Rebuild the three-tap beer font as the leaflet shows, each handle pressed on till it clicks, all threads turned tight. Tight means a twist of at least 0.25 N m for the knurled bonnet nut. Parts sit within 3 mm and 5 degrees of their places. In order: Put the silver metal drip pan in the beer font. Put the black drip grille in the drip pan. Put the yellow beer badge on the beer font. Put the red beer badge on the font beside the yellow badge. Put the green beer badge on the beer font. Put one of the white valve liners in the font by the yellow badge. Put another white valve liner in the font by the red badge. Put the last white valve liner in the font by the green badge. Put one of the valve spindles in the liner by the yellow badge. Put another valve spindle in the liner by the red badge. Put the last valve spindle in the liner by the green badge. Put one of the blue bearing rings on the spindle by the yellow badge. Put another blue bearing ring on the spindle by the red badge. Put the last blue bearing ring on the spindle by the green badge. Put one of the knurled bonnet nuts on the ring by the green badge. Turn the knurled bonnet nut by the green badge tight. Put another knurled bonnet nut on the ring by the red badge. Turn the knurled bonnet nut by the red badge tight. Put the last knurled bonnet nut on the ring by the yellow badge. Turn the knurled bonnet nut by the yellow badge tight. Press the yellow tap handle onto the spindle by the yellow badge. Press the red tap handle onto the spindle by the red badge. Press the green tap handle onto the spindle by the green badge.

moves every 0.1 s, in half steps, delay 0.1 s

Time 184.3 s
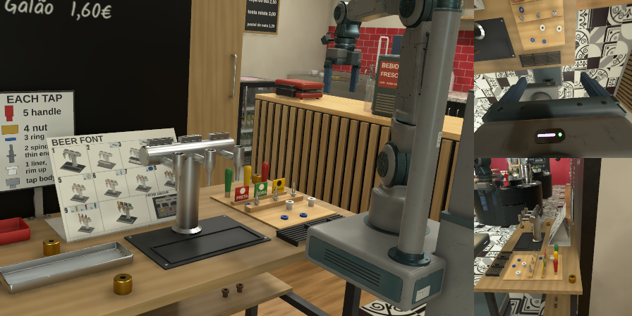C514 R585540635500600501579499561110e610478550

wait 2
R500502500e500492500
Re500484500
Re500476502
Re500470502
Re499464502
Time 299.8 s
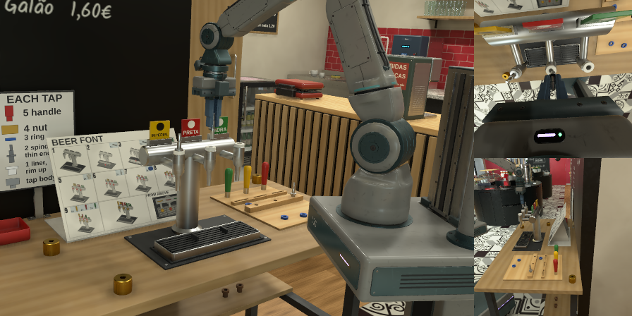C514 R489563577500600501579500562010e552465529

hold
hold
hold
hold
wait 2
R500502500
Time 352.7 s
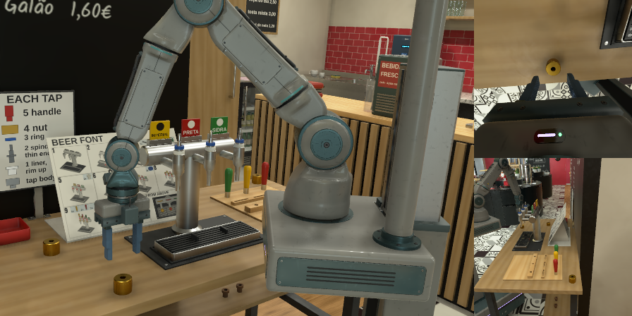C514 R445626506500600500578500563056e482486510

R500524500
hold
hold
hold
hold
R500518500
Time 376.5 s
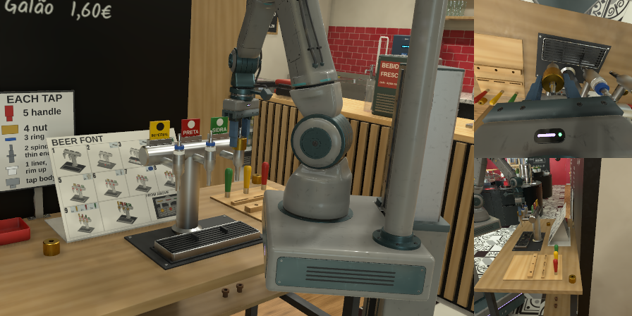C514 R508577591500600500431500428040e525462526

R504500501500432500500
R500500500500388500500
R498500499500378500500
R500500500500378500500
R500500500500380500500
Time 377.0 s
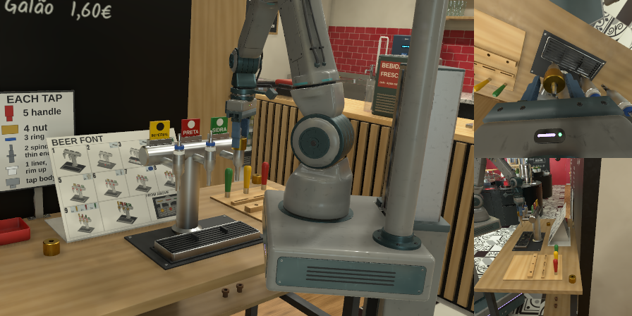C514 R509577591500600500473500404051e528461527

R500500500500380502500
R500500500500378502500
R502500500500380500500
R500500500500380500500
R500500500498380500500
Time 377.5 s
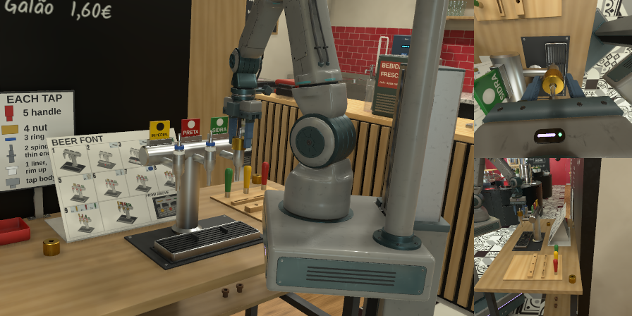C514 R509577591500600501575500434051e531461528

R500500500498380500500
R500500500500380500500
R500500500500378500500
R502500500500378500500
R500500500500380500500
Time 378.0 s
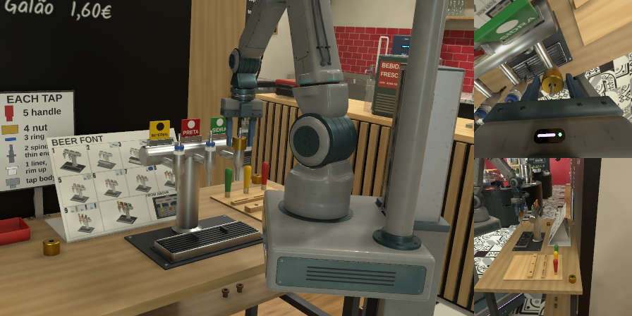C514 R509577591500600500592500540051e533460530

R500500500500380502500
R500500500500380502500
R500500500500380500500
R500500500500378500500
R500500500500378500500
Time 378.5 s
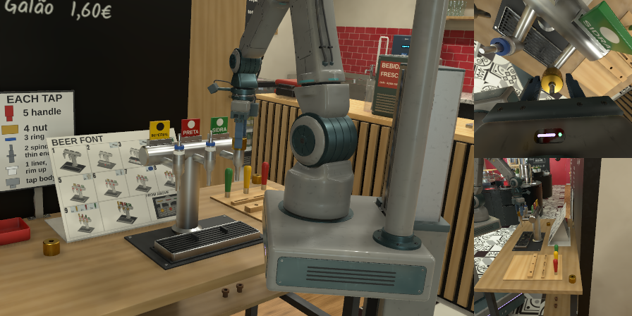C514 R509577591500600500505500600051e536460531

R500498500500380500500
R500498500500380500500
R500500500500380502500
R500500500500380502500
R500500500500388500500
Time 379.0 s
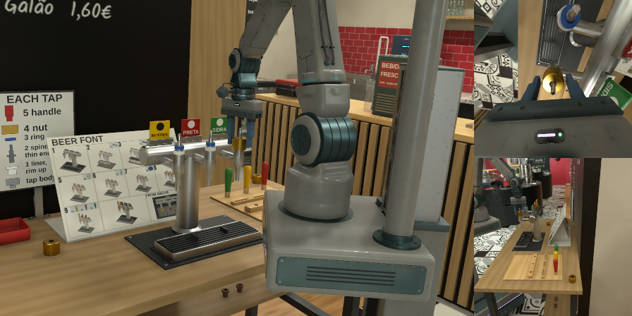C514 R509577591500600500412500547051e538460532

R500500500500428500500
hold
R500500500500496500500
hold
R500500500500508500476
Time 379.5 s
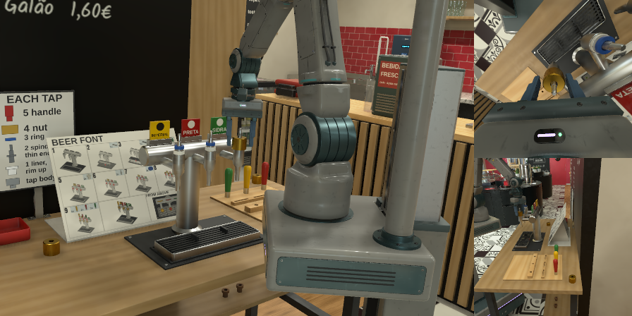C514 R509577591500600500400500494051e539460532

R500500500500548500500
R500500500500588500500
R502500500500608500500
R502500500500612500500
R502500500500612500500
